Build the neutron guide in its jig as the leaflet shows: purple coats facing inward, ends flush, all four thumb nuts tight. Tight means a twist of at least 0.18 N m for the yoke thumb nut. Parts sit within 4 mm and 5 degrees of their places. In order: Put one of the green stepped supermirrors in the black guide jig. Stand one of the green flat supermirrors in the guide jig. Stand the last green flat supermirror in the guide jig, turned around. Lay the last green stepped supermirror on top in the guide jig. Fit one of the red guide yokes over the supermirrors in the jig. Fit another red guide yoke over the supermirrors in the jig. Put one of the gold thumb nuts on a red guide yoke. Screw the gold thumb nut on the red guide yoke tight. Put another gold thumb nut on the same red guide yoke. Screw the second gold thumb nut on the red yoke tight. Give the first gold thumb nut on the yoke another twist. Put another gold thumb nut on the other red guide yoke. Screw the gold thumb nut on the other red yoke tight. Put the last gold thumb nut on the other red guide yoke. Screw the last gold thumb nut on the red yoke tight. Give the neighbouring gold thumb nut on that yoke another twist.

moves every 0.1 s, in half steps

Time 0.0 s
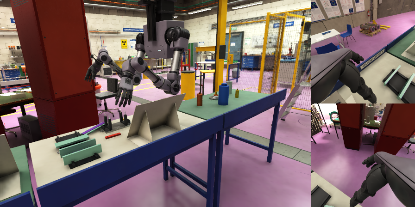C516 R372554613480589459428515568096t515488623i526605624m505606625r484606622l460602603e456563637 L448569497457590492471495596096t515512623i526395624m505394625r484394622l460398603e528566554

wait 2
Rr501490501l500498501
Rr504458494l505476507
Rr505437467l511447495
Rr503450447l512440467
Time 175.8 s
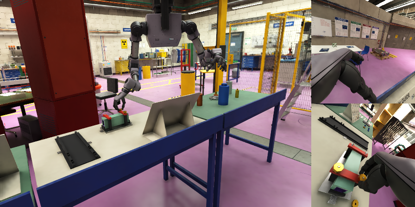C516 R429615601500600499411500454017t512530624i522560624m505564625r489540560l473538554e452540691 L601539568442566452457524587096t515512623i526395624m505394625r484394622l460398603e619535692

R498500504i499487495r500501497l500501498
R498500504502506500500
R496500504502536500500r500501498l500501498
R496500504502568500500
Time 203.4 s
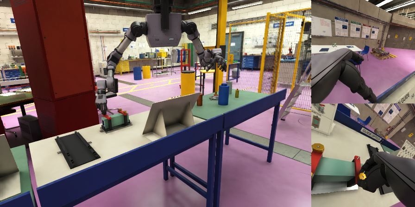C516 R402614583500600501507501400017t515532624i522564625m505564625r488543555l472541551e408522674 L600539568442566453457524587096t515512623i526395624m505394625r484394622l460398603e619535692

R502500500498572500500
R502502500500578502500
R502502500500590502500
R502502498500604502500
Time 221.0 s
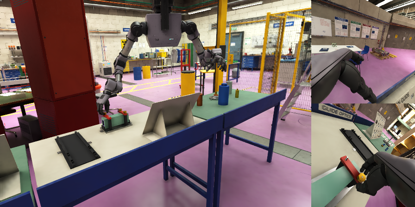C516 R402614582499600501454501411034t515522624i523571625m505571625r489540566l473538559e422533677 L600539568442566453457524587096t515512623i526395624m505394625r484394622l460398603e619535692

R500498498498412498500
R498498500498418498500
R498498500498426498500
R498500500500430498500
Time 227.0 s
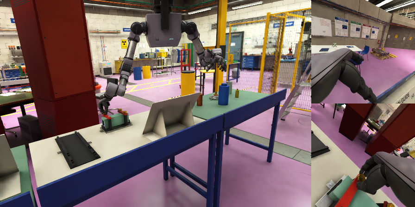C516 R402614582500600500424500565023t515526624i522563625m505564625r488543556l472540551e441543642 L600539568442566453457524587096t515512623i526395624m505394625r484394622l460398603e619535692

Rt500496500i501507500m500506500r500498504l500499504
Rr500497506
Rt500499500i500503500r500498507l500499505
R500492500r500499506l500499504
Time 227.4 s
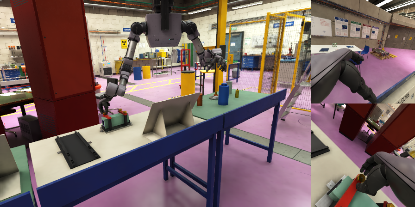C516 R402614582500600500424500565032t515523624i523570625m505570625r489540561l473539555e441543642 L600539568442566453457524587096t515512623i526395624m505394625r484394622l460398603e619535692

R500476500t500501500l500499504
R500454500498500502500t500497500i500503500m500504500r500500502
R502430500494500504500r500500501
R502426502486500512500r500500501
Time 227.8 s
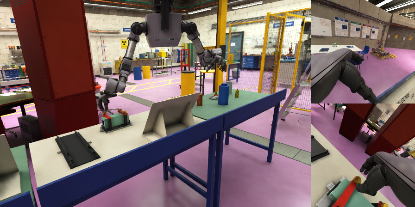C516 R402606582499600498424500565036t515521624i523572625m505573625r489540565l473538559e438542646 L600539568442566453457524587096t515512623i526395624m505394625r484394622l460398603e619535692

R504442504475500523500
R506462508463500533500
R508472508455500539500
R506472508453500540500
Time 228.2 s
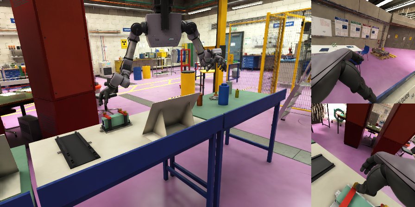C516 R402595582479594475424500565038t515520624i523573625m505574625r489540566l473538559e439544658 L600539568442566453457524587096t515512623i526395624m505394625r484394622l460398603e619535692

R508474506453500540500
R508478506459500537500
R504482504465500531500
R502488502473500523500
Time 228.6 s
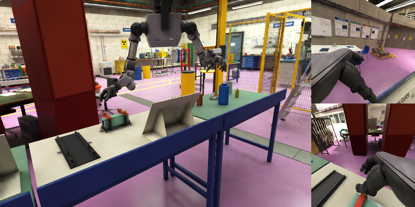C516 R402590582457575451424499565038t515520624i523573625m505574625r489540566l473538559e446545669 L600539568442566453457524587096t515512623i526395624m505394625r484394622l460398603e619535692

R502492502481500515500
R502496502490500510500
hold
hold
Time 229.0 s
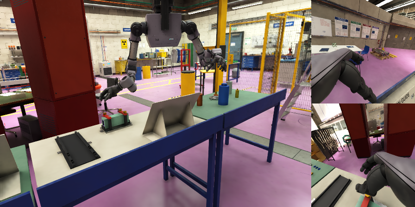C516 R402588583451567444424499565038t515520624i523573625m505574625r489540566l473538559e447545671 L600539568442566453457524587096t515512623i526395624m505394625r484394622l460398603e619535692

hold
B500501504
B499505516
B496510535
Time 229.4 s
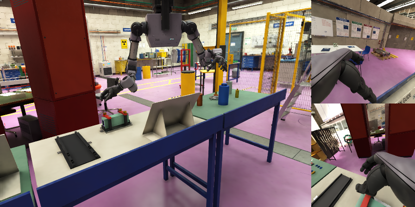C516 R406588579452567443422499563038t515520624i523573625m505574625r489540566l473538559e448545670 L604539570443566451454524585096t515512623i526395624m505394625r484394622l460398603e619535693

B494515552
B493517562
B493517563
B493516557
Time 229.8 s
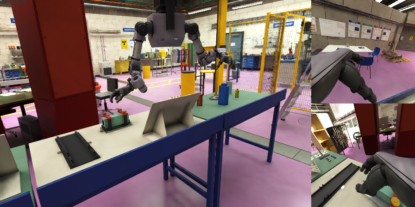C516 R430588565463567436413499549038t515520624i523573625m505574625r489540566l473538559e456545662 L627539590453566442440524576096t515512623i526395624m505394625r484394622l460398603e621535713

B495512543
B497507523
hold
R498498498
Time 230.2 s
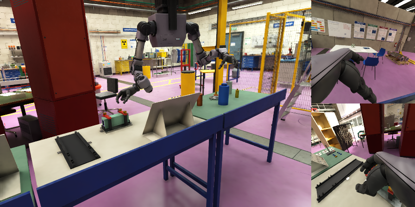C516 R439588561467567434410499544038t515520624i523573625m505574625r489540566l473538559e460545659 L635539598456566439436524573096t515512623i526395624m505394625r484394622l460398603e620535723

hold
hold
hold
R504502502502494500500
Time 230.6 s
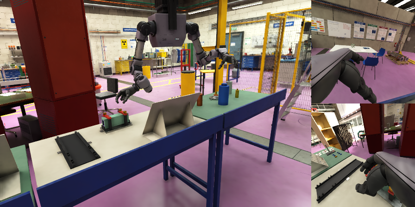C516 R439588561467567433410499543038t515520624i523573625m505574625r489540566l473538559e460545659 L634539598456566439436524573096t515512623i526395624m505394625r484394622l460398603e620535722

R508504504504486502500
R512508510506476502500
R518512513508468504500
R521516517510456506500
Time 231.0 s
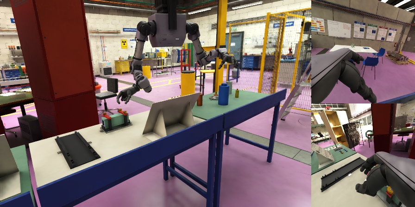C516 R443590563478570432404495526038t515520624i523573625m505574625r489540566l473538559e458544664 L634539598456566439436524573096t515512623i526395624m505394625r484394622l460398603e620535722

R527518517512446506500
R531522521516436507500
R537524521518430507500
R537524521518428507500
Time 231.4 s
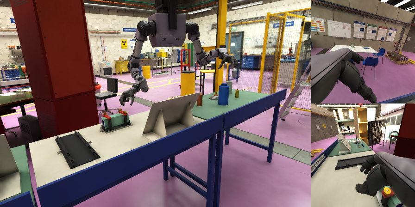C516 R450595567504577436402489481038t515520624i523573625m505574625r489540566l473538559e452539675 L634539598456566439436524573096t515512623i526395624m505394625r484394622l460398603e620535722

R539524521518426509500
R539524521516424509500
R541524521516426509500
R541524519516426509500
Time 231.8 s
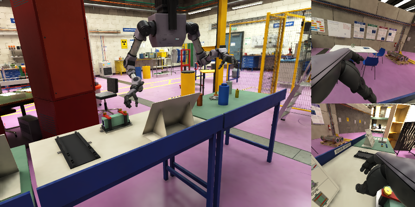C516 R460600572527585454426488434038t515520624i523573625m505574625r489540566l473538559e442532681 L634539598456566439436524573096t515512623i526395624m505394625r484394622l460398603e620535722

R541522517514428510500
R537522517510432510500
R534520515508440510500
R532520515508444508500
